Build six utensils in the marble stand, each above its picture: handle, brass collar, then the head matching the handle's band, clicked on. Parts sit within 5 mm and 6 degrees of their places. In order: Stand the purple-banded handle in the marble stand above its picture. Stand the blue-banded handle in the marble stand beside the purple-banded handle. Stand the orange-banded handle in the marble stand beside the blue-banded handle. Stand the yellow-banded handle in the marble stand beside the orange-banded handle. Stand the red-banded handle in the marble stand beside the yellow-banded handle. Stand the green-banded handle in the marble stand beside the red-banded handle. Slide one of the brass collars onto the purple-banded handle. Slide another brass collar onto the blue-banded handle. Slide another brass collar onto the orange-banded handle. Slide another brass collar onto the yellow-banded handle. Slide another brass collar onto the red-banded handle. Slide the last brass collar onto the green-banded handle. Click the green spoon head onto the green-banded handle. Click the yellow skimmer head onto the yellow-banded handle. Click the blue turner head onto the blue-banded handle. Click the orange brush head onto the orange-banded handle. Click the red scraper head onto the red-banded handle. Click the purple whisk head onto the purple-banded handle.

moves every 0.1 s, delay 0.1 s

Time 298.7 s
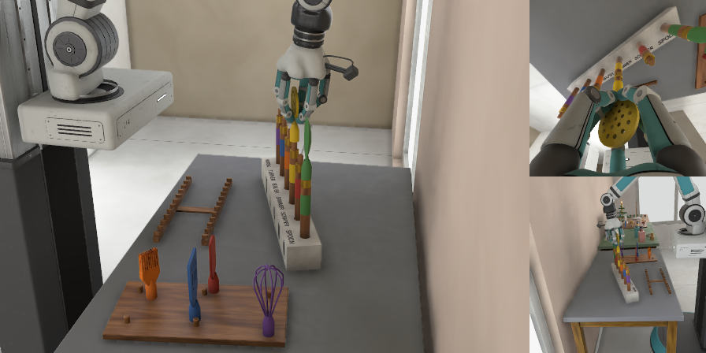C524 R516605561487599510401488487010t500488645i512494646m507511647r492512646l488495645e439487567

R498508499
R498508499
R499509499
R499509499
R499509500
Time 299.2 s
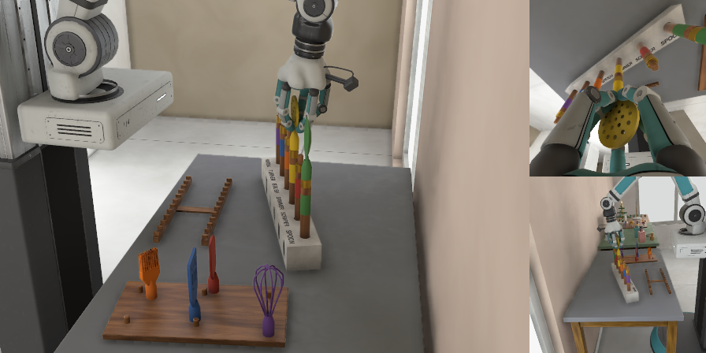C524 R516610561487599511401488488010t500488645i512494646m507511646r492512646l488495645e442488567

R499509500
R499509499
R499508499
Rt500506496i489504493m494491493r506491494l511503494
Rt500512493i481506487m488484487r511484488l519505488
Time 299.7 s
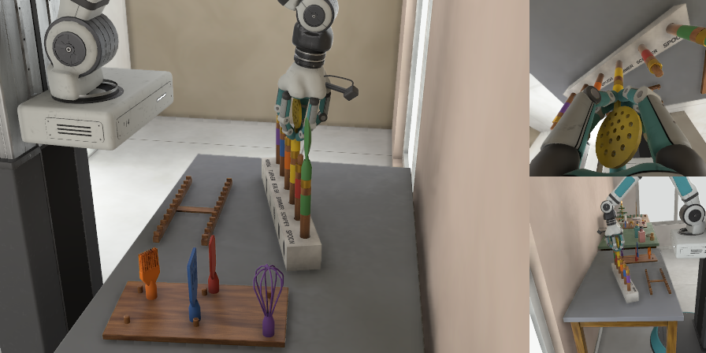C524 R517614561487599511401488488008t500489645i512496646m507509646r493511645l487496645e445490566

R498497499t500515490i478507484m486481483r514481484l523507484
R498492499t500515490i478507484m486481483r514481483l523508483
R498488500t500515490l522508484
R499487500m485481483r513481484
R499491499t500515490i478507483
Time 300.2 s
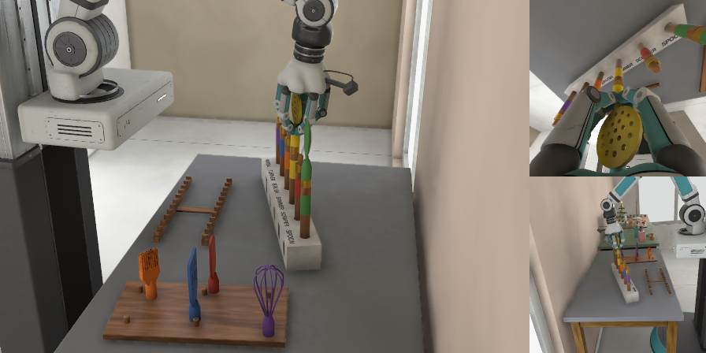C524 R516611561487599511401488488006t500490644i510497644m507508645r494510645l489495645e443489567

R499496499r514480483l522509483
hold
hold
R499496499
R499495499
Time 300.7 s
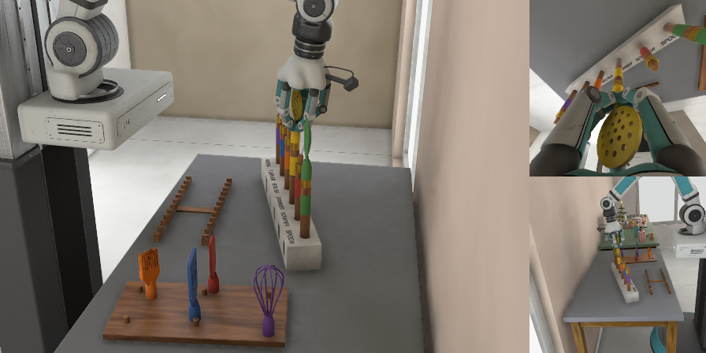C524 R516609561487599511401488488006t500490644i510497644m507508645r494510645l489496645e442488567

R499496499
hold
hold
hold
R499501500
R499503500
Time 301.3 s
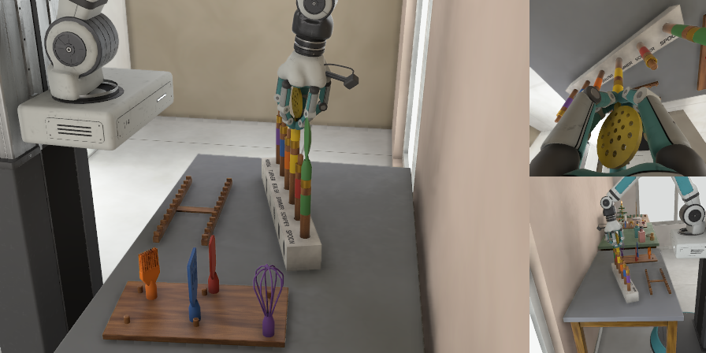C524 R516608561487599511401488488006t500490644i510497644m507508645r494510645l489496645e442488567

hold
R498500499
Ri477506483m484482483
hold
Rt500512493i482505488m488486488r511485488l517507488
Rt500504498i494502497m496495497r504494497l506503497
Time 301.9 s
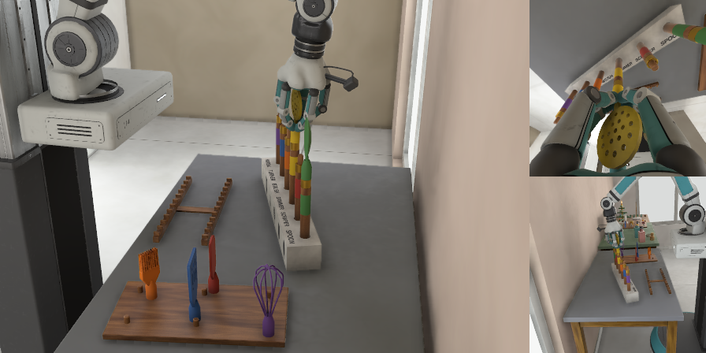C524 R516609561487599511401488488006t500490644i510497644m507508645r494510645l489496645e442488567

Rt500499500i501500500m501500500r499500500l499500500
hold
Rt500499499i500500499m500500499r500500499l500500499
Ri500500499m500501499r500500499l500500499
Rt500497499i502499499m501502499r499502499l498499499
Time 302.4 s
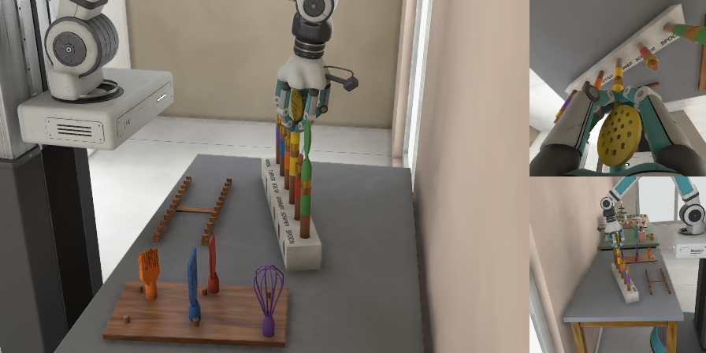C524 R516609561487599511401488488010t500487644i512496645m508510645r493512645l487495645e442488567

Rt500493501i507498500m504507500r495506500l493498500
Rt500488502i513496501m507510501r492510501l487497501
Rt500487502i518494502m508512502r491511502l486497502
Rt500490501i512496501
Ri505498501l495499501
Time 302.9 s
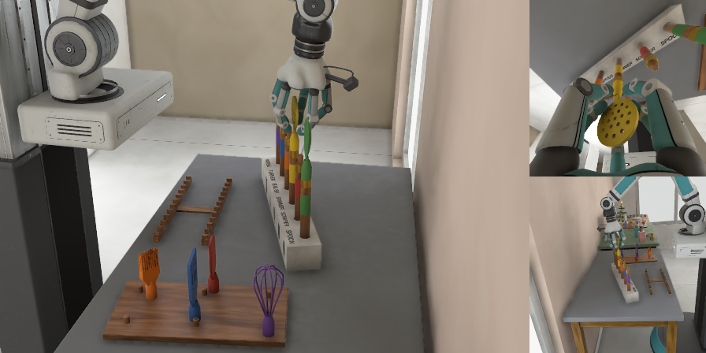C524 R516609561487599511401488488036t500474646i527491646m515521646r485522646l474492646e442488567

hold
hold
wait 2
R501488500
R502474500
R501461500
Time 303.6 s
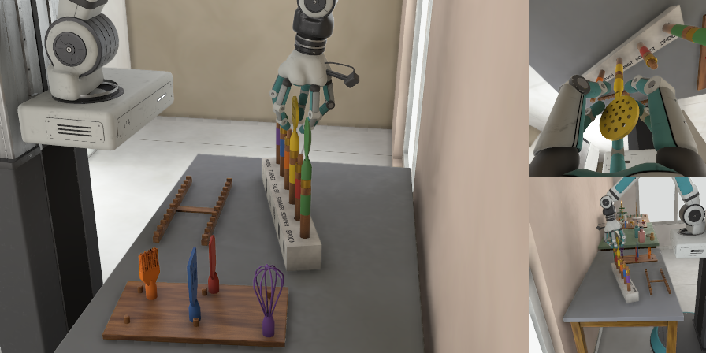C524 R517606561487599511401489488043t500470646i529490646m517524647r482524647l471491646e441488567

R499454499
R496458494500496500500
R493470489500491500500
R491482484501486500500
R489491481501483499500
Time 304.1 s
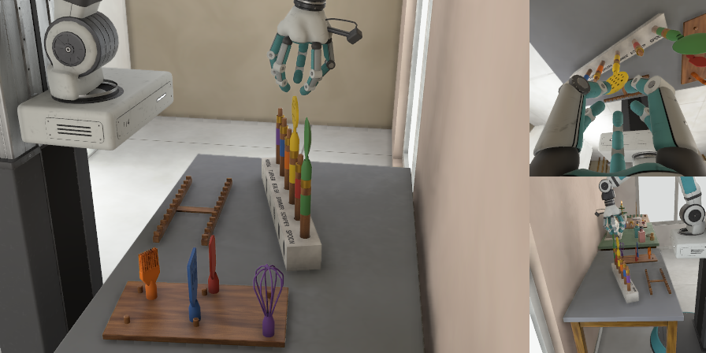C524 R515586558487599510403489478044t500470646i529490646m517524647r482524647l471491646e432485568

R488497479501482499500
R487501479501482499500
R487503479501481499500
R488504479501481499500
R488505479501482499500
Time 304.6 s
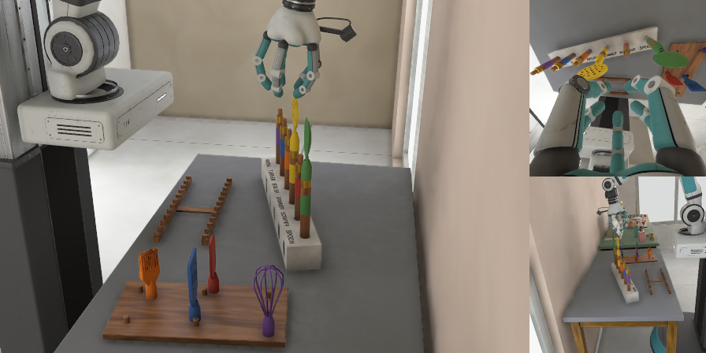C524 R509586547486599507416492446044t500470646i529490646m517524647r482524647l471491646e428484567

R488506480501482499500
R487507480501482499500
R488507480501482499500
R488507480501481499500
R488508480501481499500
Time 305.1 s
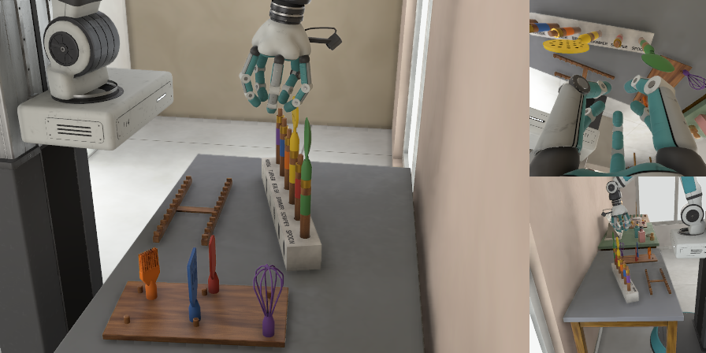C524 R504590536486599504440495420044t500470646i529490646m517524647r482524647l471491646e427484565

R488508481501482499500
R488508481501482499500
R488508480501482498500
R488509480501482498500
R488509481500481499500
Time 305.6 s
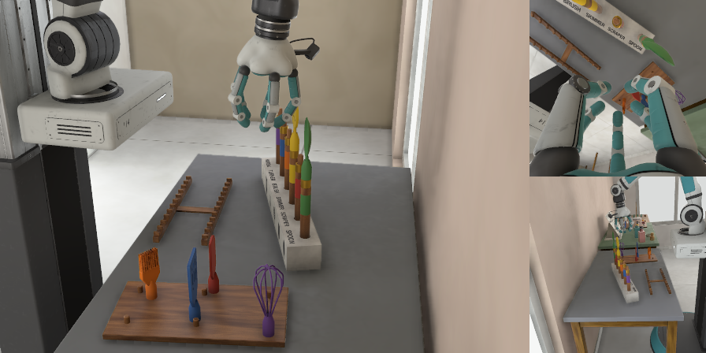C524 R498595525487599502472498404044t500470646i529490646m517524647r482525647l471491646e426484563

R489509481500481499500
R489509481501482499500
R488510481501482499500
R489510481501482499500
R489509482501482499500
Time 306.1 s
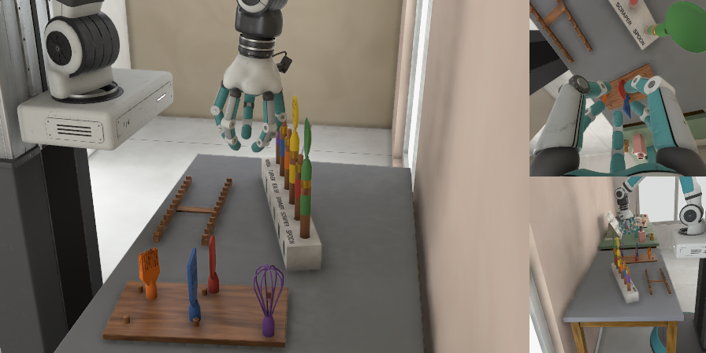C524 R492600514489599499507500400044t500470646i529490646m517524647r482524647l471491646e426484561

R488510482501481499500
R488510481500481499500
R489510481500482499500
R489510482501482499500
R489510482501482499500
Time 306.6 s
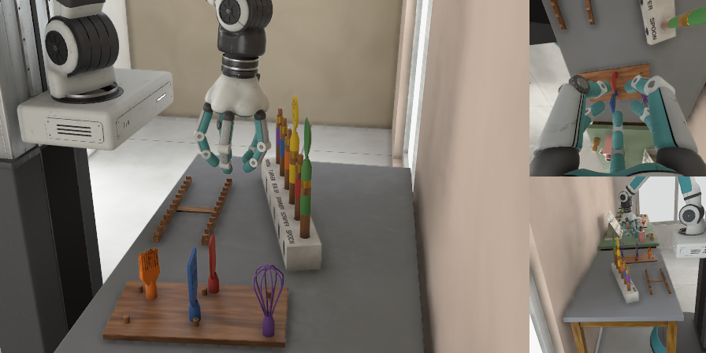C524 R486606504491600498541502409044t500470646i529490646m517524647r482525647l471491646e427485557

R489511482501482498500
R489511482501481498500
R488510481501481499500
R489510481501482499500
R489511482500482499500
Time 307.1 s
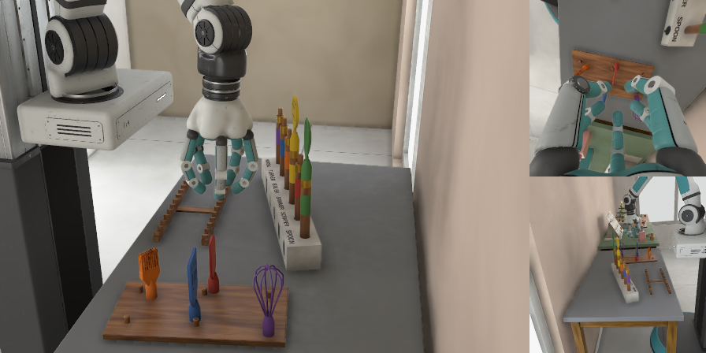C524 R481613493495600498571503429044t500470646i529490646m517524647r482524647l471491646e428486552

R489511483500482499500
R489511483501482499500
R489511482501481499500
R489512482501481499500
R490511482501482499500
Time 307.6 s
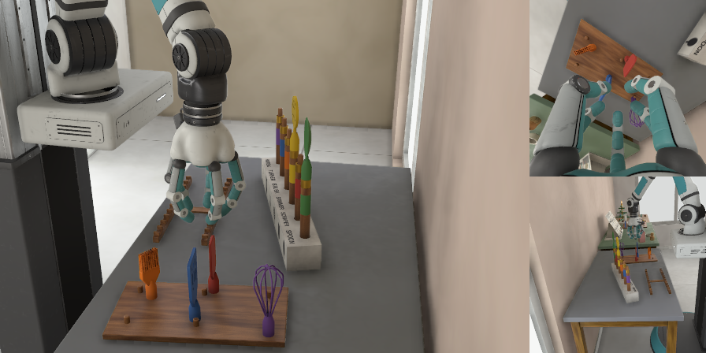C524 R475619483497600499591502459044t500470646i529490646m517524647r482524647l471491646e430489545

R490511483501482499500
R490511484500483499500
R491510486500485499500
R493508489500489499500
R495506493500492499500
